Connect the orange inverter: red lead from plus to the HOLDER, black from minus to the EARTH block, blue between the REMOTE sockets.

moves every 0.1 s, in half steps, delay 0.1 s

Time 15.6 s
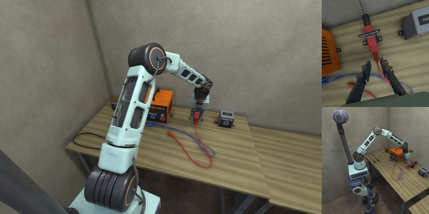C536 R552647426505597523598500479032e490537362

R421504469497444499500
R411506464496438501500e484468470
R407510461496434501500e484472472
R411516464496436501500
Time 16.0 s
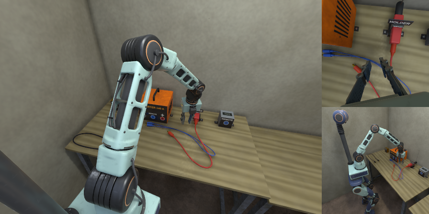C536 R535649418496598522598500521032e488530355

R414518466496442501500
R432520474496454501500
R452518482498468501500
R469516487498480501500
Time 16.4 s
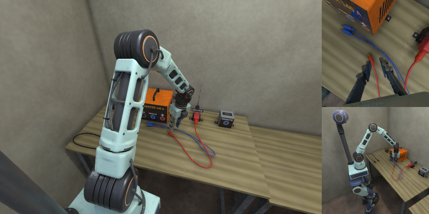C536 R518653412489598516582500558032e485525350

R486510493498490501500
R493506497
R499502498500500500500
R500500500
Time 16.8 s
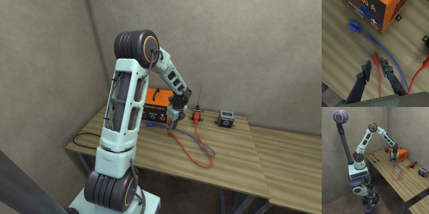C536 R515655410488598515577500563032e485525350

hold
R500504500
R500520500505500504500
R500536500510500508500
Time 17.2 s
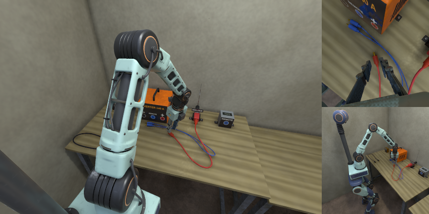C536 R515655410487598516577500563032e485525350

R502546499507500507500
R500544500
R498532501
R500518500
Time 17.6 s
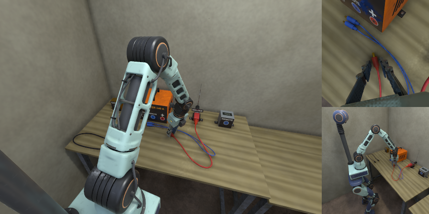C536 R515665410483597519577501563032e492529353

hold
hold
R500500500
R500500500500500500468
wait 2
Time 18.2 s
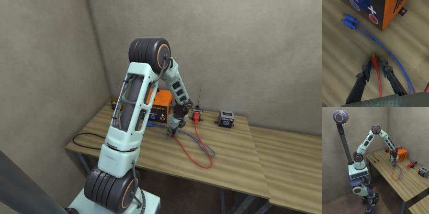C536 R515666410483597519577501563032e493530354

hold
hold
hold
hold
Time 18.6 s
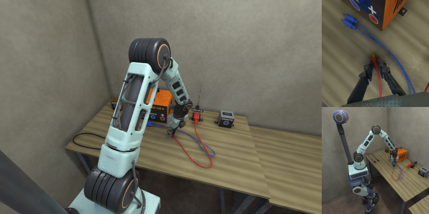C536 R515666410483597519577501563020e493530354

hold
R497484502500504500500
R492466506500510500500e472482487
R482444509499520498500e452470479
R471430515499534498500e439462471
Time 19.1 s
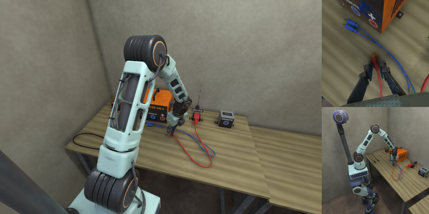C536 R513661411485597520581501559020e490528352

R456440520499550498500
R442462525496562498500
R441488527496566498500
R446506531497568499500
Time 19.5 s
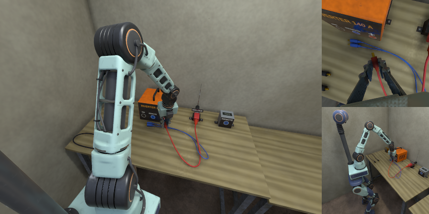C536 R503650416495597523597500523020e475521347

R460524537497562499500
R476538540497552499500
R490534528498536501500
R497522517501520502500
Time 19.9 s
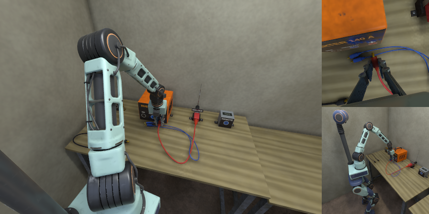C536 R495656423504598520598500480020e461526354

R500508507
R501502502500502500500
hold
hold
R507502510498502501500
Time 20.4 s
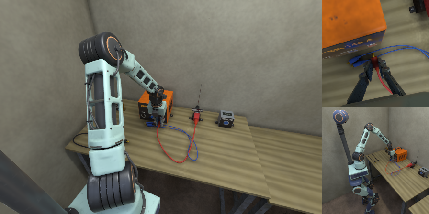C536 R495658425505598521597500475020e459529357

R514502517
R513502520
R508500519
R504498517
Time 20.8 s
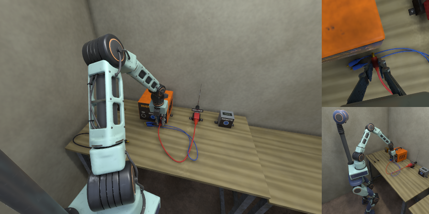C536 R498658428505598520596500474020e460531360

R503498515
R504500514502502499500
R506500516
R506498520502500499500
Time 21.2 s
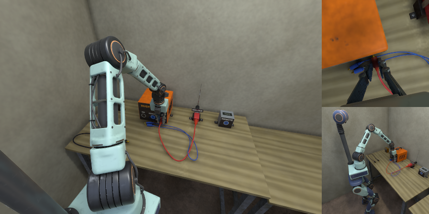C536 R498658431505598520596500473020e460533361

R508500523503500498500
R507498524e496510508
R509498528506500498500e497510509
R509498528e499506506
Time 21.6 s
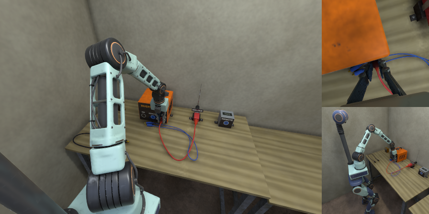C536 R498658433505598520596500474020e460534363

R507498522e502504503
hold
hold
R504498514503502498500
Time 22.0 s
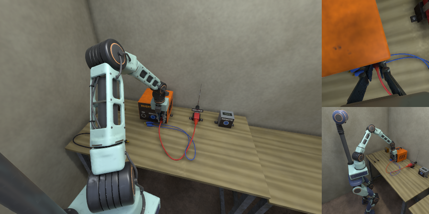C536 R499658434505598520597500474020e460535363

R503500508502502499500
R501500502
R501500497500502500500
R499500496
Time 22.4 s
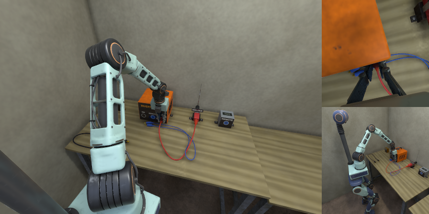C536 R499658434505598520597500474020e459534363

hold
hold
R501502497498500501513
R502500499
hold
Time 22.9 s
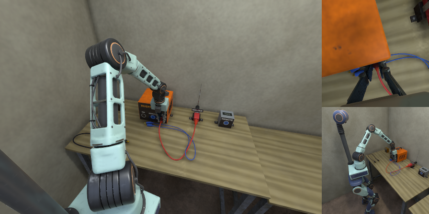C536 R499658434505598520597500474020e460534363

R500496500
R499486498
R498474494
R496458486
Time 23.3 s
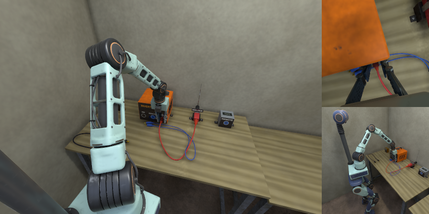C536 R499657433505598519596500474033e459534362

R495448482
R497464488
R497488495
hold
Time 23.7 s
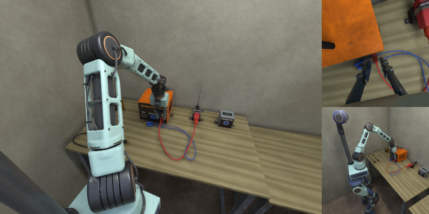C536 R498648430505598520596501474033e458528356

hold
R482500483502516499500
R458500466502532499500
R433498446502546499500
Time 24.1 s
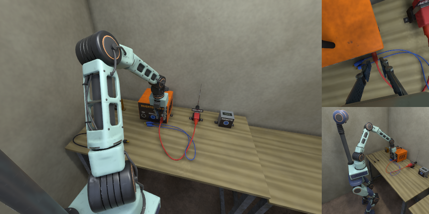C536 R497648429506598519595500469033e457528355

R420498435502558496500
R415500431502562496500e399498443
R413500431502564499500e395506440
R417500433502564499500
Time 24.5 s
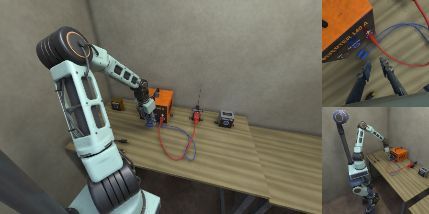C536 R480648415515597517575500434033e439525343

R414500430501564497500
R412502429501564497500
R415506431499562498500
R418512435499558498500
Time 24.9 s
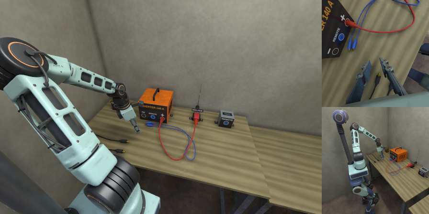C536 R461648400522597509535501406033e418529328

R420516435499556498500
R425522439499548498500
R439526449500538500500
R461524466500526500500
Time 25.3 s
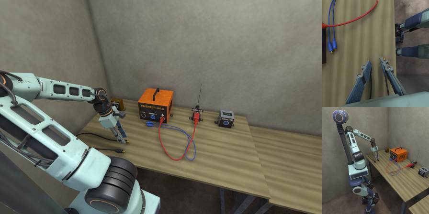C536 R444651385526597499495500400033e403537316

R479518483498514501500e483520492
R491510494e490512499
Re498502501
R500500500500500500500
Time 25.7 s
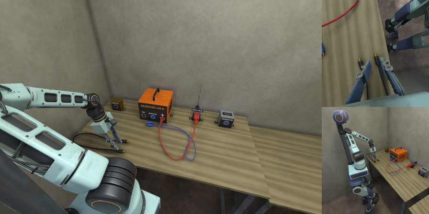C536 R438655380525597495482500402033e399541313

hold
hold
R499518496
R500536493500498500500
R499546496
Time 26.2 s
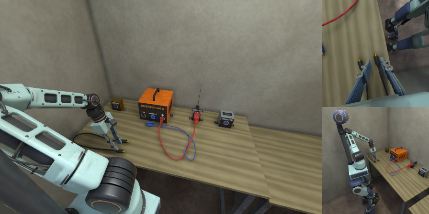C536 R438657380525597495482500402033e398542313

R502546499
R500532500
R500516500
R499506498
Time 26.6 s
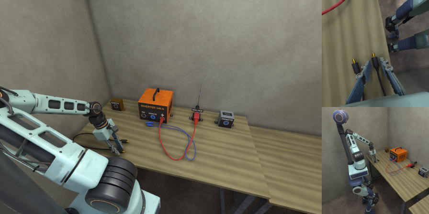C536 R438666379526596495483500402033e396546317

R500502500
hold
R500500500500500500467
hold
hold
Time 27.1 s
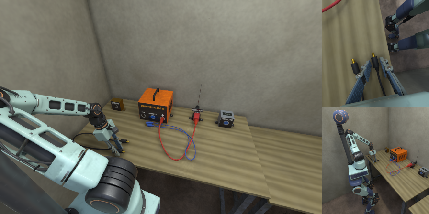C536 R438667379526597495483500402033e396546317

hold
hold
hold
hold
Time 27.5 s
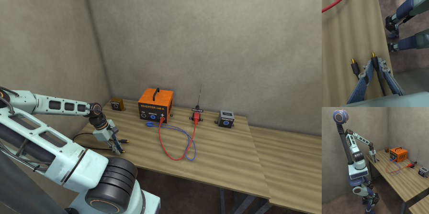C536 R438667379526597495483500402020e396546317

hold
R501486504
R503468508
R507446517
R513432530
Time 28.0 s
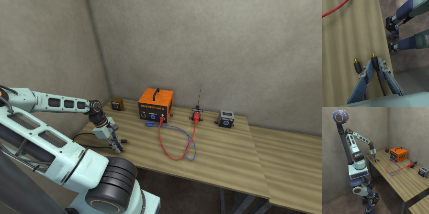C536 R438662381526597496483500401020e397545316

R527440554498496501500
R541456579498492501500e519498557
R548476593500480500500
R549490597502464499500
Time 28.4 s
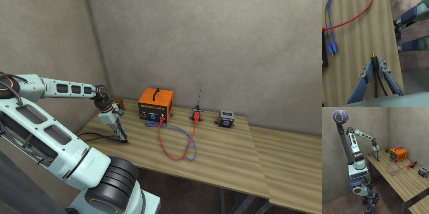C536 R445650394525597496488499401020e402541322

R544496591501448502500
R539500583501438502500
R532504570501432502500
R523508557501432502500
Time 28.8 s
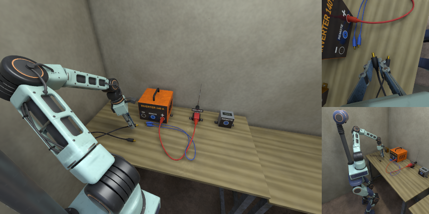C536 R455650414524597506528499404020e411539337

R522510550501430502500e551476529
R518512545501432502500e553478529
R515518540500432500500
R516520538500432500500
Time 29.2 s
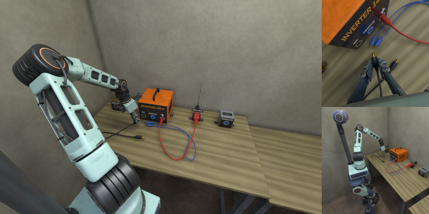C536 R459652425517597517573500431020e422534344

R512520533501440502500
R511520527501448502500
R506516520500462500500
R503512512500478500500
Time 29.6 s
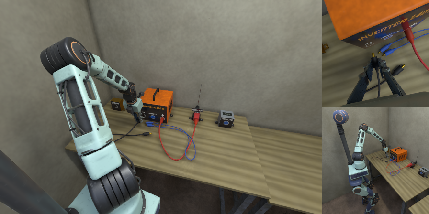C536 R462657432508597523595500468020e436532352

R501506504500490500500
hold
hold
hold
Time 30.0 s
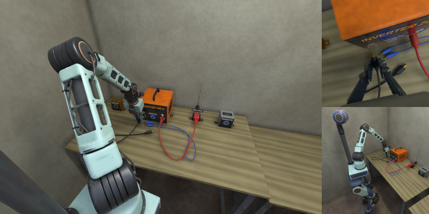C536 R462658433506597524597500474020e440532354

hold
R508500509498498501500
R514502517497496502500
R513502520
R508500519
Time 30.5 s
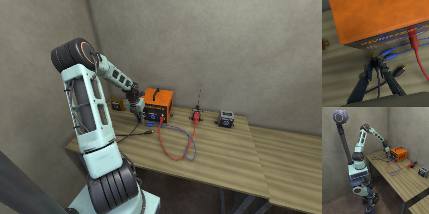C536 R464658435506597523597500476020e441533356

R504498517502500499500
R503500512
R503500515502500499500
R504500517
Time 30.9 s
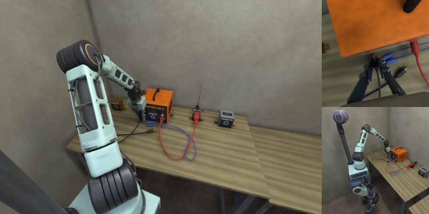C536 R465658438506597523597500476020e442534358

R505500518502500499500
R507500522504500499500
R507498524
R509498528
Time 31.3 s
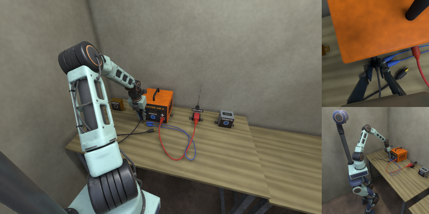C536 R465658441506597523597500476020e442536359

R509498528
R507498522506500498500
R506498520
hold
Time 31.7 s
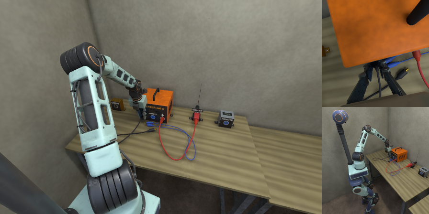C536 R466658442506597523597500476020e442536360

hold
R504498514503502501500
R502500506
R501500502500500500500
R498500497
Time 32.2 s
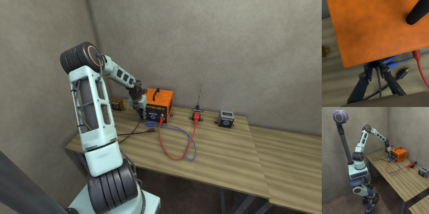C536 R466658442506597523597500476020e442536360

hold
hold
R499500498498500501512
R500500500
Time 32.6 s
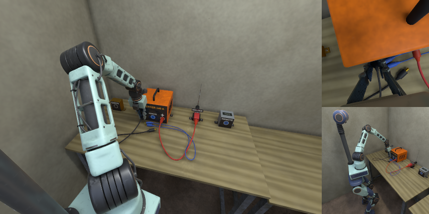C536 R466658442506597523597500476020e442536360

hold
R500498500
R499486498
R498472494
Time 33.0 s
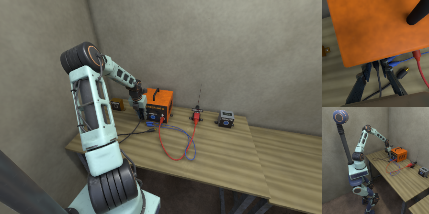C536 R466657442505597522597500476032e443536360

R496456486e490478471
R494448480
R496466486
R499488496
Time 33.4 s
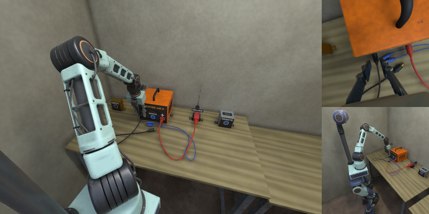C536 R465648438505597523597500476032e441531354

hold
R500500500
R502500499500502500500
R506502494500510500500
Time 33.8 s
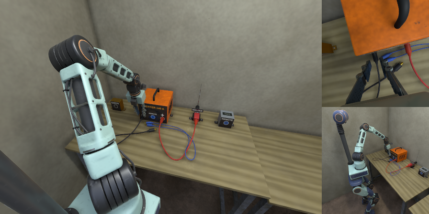C536 R465648438505597523597500476032e441530353

R511502488502522499500
R520502477502540499500
R530504466502556499500
R535508459502564499500
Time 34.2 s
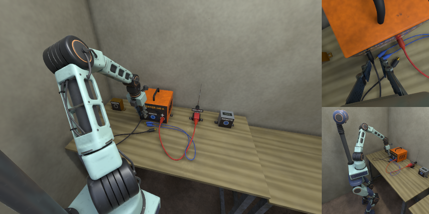C536 R468648434511597521589500454032e438531352

R534512458501566497500
R534516458501566497500
R534518461501562497500
R530520466499554498500e465532512
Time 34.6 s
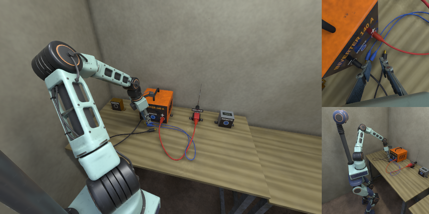C536 R476651425521597514556500417032e430534350

R523520473499542498500e473530513
R517518482502528499500e484520508
R511512488500516500500
R506506494
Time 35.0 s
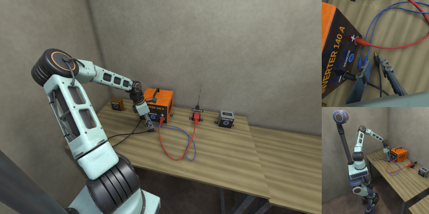C536 R481655420524597507530500404032e424540353

R502502499500502500500
R500500500
hold
hold
hold
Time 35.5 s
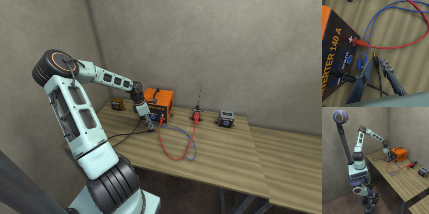C536 R481656419524597507529500404032e424540353

R500518500500498500500
R500538500
R500548500499498498500
R500544500
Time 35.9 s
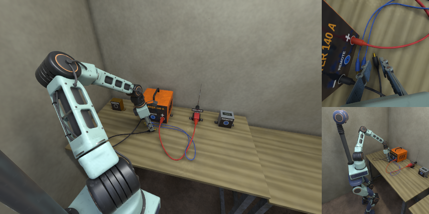C536 R481661419525597507529500404032e424542355

R500532500
R500516500
R500506500
hold
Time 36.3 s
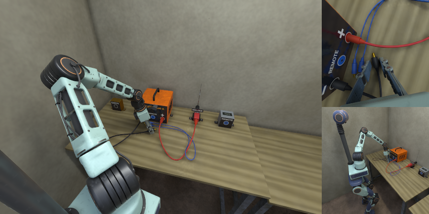C536 R481667420525597507530499405032e424545358

R500502500
R500502500500500500468
hold
hold
hold
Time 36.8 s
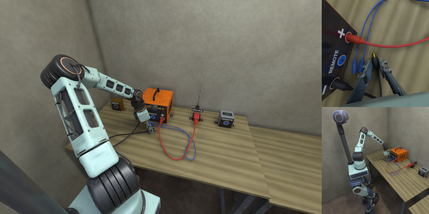C536 R481667420525597507530500405020e424545358

hold
hold
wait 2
R497486502
R492466506500498500500
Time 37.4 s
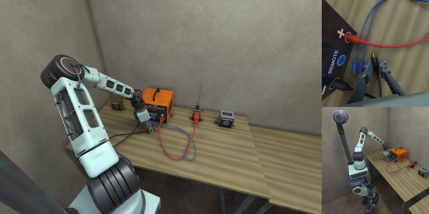C536 R481667420525597507530499405019e424545358

R481444511500492500500
R463432517500486500500
R438442530500476500500
R416460540500468500500e479492473
